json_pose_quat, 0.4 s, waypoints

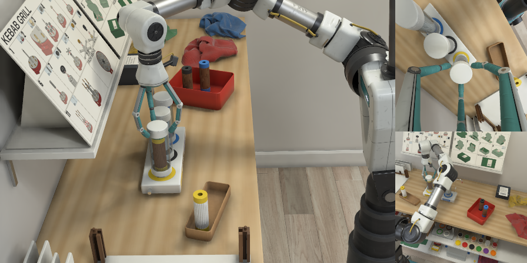R 630 1 188, 0 0 -100, -36 93 0, 60, tips 0 -37 199, 32 18 200, -31 18 199. Base. Camera 401 1331 1042, 8 -84 -54, -100 -6 -5
{"arm": {"position": [0.630, 0.001, 0.188], "rotation": [0.000, -0.182, 0.983, -0.001], "gripper": 0.060, "thumb": [0.000, -0.037, 0.199], "index": [0.032, 0.018, 0.200], "middle": [-0.031, 0.018, 0.199]}, "base": [0.000, 0.000, 0.000]}

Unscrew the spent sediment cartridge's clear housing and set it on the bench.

{"arm": {"position": [0.630, 0.001, 0.189], "rotation": [0.000, -0.204, 0.979, -0.001], "gripper": 0.040, "thumb": [0.000, -0.032, 0.199], "index": [0.026, 0.015, 0.200], "middle": [-0.027, 0.016, 0.199]}}
